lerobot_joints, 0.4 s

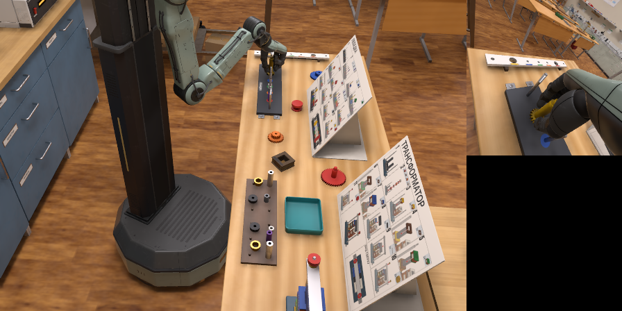R joints -67 1 123 1 -86 3, 248 445 48, -3 2 -100, 43 90 1, 20, tips 20 37 149, 31 77 150, 8 76 149, -13 50 71. Torso joints 631. Base. Camera 905 -1143 1053, -35 66 -66, 88 48 2
{"j1.pos": -66.5, "j2.pos": 1.0, "j3.pos": 122.6, "j4.pos": 0.5, "j5.pos": -86.3, "j6.pos": 2.5, "grip.pos": 17, "thumb_x.pos": 19.8, "thumb_y.pos": 37.1, "thumb_z.pos": 148.7, "index_x.pos": 31.2, "index_y.pos": 76.5, "index_z.pos": 150.2, "middle_x.pos": 8.0, "middle_y.pos": 76.1, "middle_z.pos": 149.5, "ring_x.pos": -13.4, "ring_y.pos": 49.9, "ring_z.pos": 70.8, "t1.pos": 630.9, "forward.pos": 0.0, "left.pos": 0.0, "turn_left.pos": 0.0}

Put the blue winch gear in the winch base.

{"j1.pos": -66.4, "j2.pos": 3.9, "j3.pos": 126.3, "j4.pos": 0.6, "j5.pos": -92.8, "j6.pos": 2.5, "grip.pos": 18, "thumb_x.pos": 20.0, "thumb_y.pos": 36.1, "thumb_z.pos": 148.7, "index_x.pos": 31.2, "index_y.pos": 76.0, "index_z.pos": 150.2, "middle_x.pos": 8.0, "middle_y.pos": 76.6, "middle_z.pos": 149.5, "ring_x.pos": -13.4, "ring_y.pos": 48.8, "ring_z.pos": 78.9, "t1.pos": 630.9, "forward.pos": 0.0, "left.pos": 0.0, "turn_left.pos": 0.0}
